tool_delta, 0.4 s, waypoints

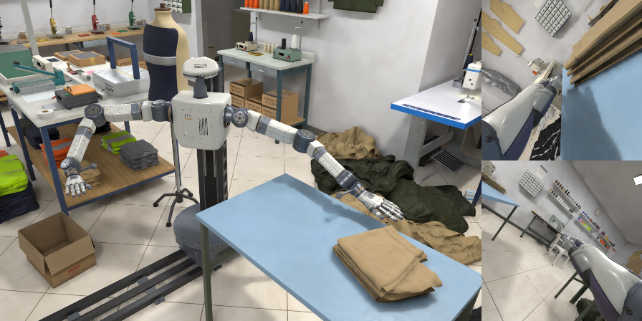R -727 981 1487, 28 79 -55, 36 -61 -70, 30, tips 56 104 75, 27 144 97, 4 154 102, -17 142 101, -40 124 84. L 594 999 1354, 37 90 -25, -59 43 69, 29, tips 55 -104 75, 27 -142 100, 4 -153 102, -18 -145 98, -40 -123 85. Base. Camera 1725, 0 46 89, 100 0 0

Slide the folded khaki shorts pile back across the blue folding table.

R500500500500500500501t501500500i500499501m500500500r500503495l500500501 L501503511500500500499t500500500i500497496m500500499r500500500l500500500 B500500500
